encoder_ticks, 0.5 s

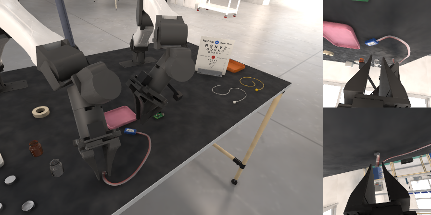R joints 22 49 62 30 108 21, 619 -114 28, 67 -6 -74, 10 100 0, 21. L joints 21 52 48 64 51 -66, 525 42 56, -2 -67 -74, 100 -4 0, 22. Camera 899 -188 418, -63 51 -59, 58 81 8
2300,2610,2758,2384,3278,2289,21,2284,2642,2592,2777,2625,1298,22

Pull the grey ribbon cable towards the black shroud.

2299,2611,2755,2386,3278,2287,12,2284,2642,2592,2777,2625,1298,22
